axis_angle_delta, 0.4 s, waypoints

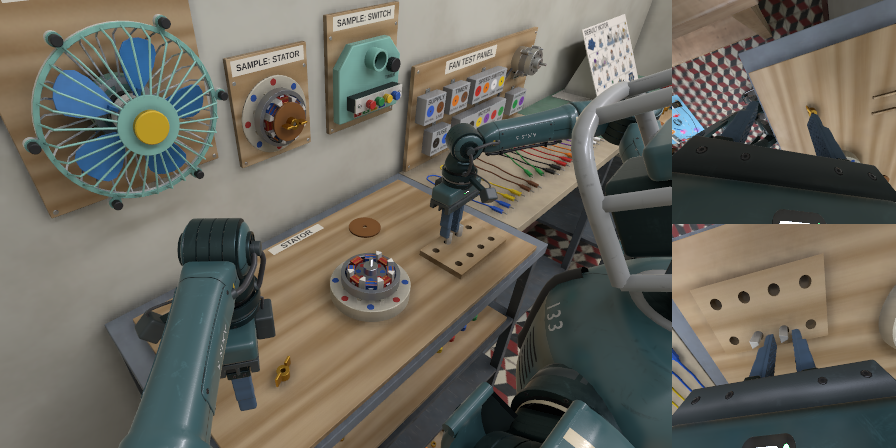R 444 -234 64, -1 1 -100, 0 100 1, 23. L 371 329 158, 0 0 -100, 87 -50 0, 70. Base. Camera 39 463 642, 60 -54 -59, -67 -74 -1

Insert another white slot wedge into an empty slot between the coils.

right position: 0.0 0.0 -0.6; rotation: -0.23 -0.45 -0.86 0.2
left position: 0.0 0.0 0.0
base: 0.0 0.0 0.0
